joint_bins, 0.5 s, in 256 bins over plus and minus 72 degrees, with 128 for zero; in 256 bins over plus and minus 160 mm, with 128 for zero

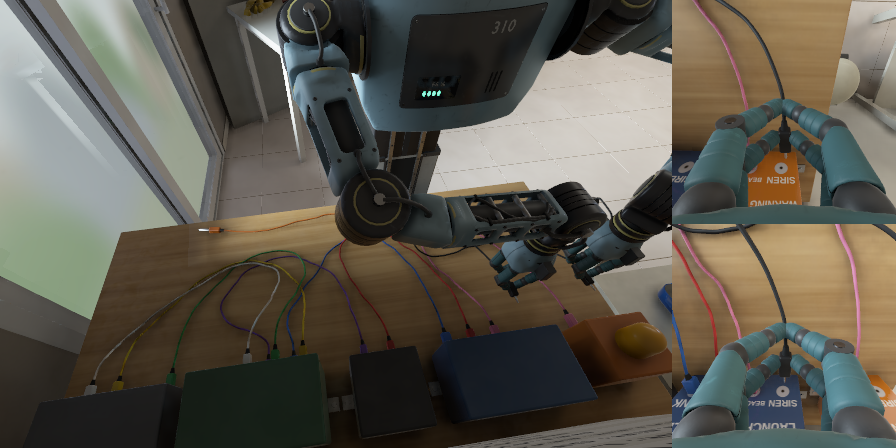R joints 64 -4 -95 84 65 -85 1, 337 115 81, 0 0 -100, 0 100 0, 0, tips 19 -3 131, 19 6 131, -19 13 131, -19 -10 130. L joints 56 76 -87 127 65 -72 -34, 336 277 80, -1 0 -100, -1 100 0, 0, tips 18 3 131, 19 -6 132, -19 -11 131, -19 13 131. Torso joints 793. Base. Camera 575 -256 674, -59 5 -81, 13 99 -4

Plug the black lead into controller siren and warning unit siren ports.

128 128 128 128 128 128 128 0 128 128 128 128 128 128 128 128 128 128 128 128 128 128 128 128 128 128 128 0 128 128 128 128 128 128 128 128 128 128 128 128 128 128 128 128
